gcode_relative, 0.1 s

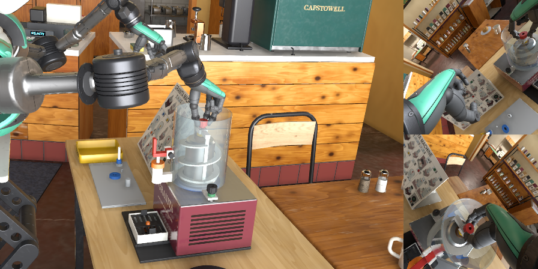R 560 -36 342, 0 -1 -100, 90 45 0, 19, tips 15 29 124, 24 64 125, 6 64 125, -9 40 59, -21 40 53. L 478 246 420, -1 0 -100, -98 18 1, 29, tips 16 -16 107, 16 -78 108, 6 -44 74, -10 -40 66, -22 -39 60. Base. Camera 117 -1238 790, 32 88 -36, 95 -32 8

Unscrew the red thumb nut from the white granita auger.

T1 G91 G1 X-0.6 Y-0.3 Z-0.2 A0.0 B-0.2 C1.6 S5.7
T1 M100 (thumb) -0.1 -7.3 2.1
T1 M100 (index) 0.3 4.6 0.8
T1 M100 (middle) -0.8 4.9 2.0
T1 M100 (ring) 0.1 -0.1 1.3
T1 M100 (little) -0.4 0.0 1.3
T2 G91 G1 X0.0 Y0.0 Z0.0 A0.0 B0.0 C0.0 S29.5
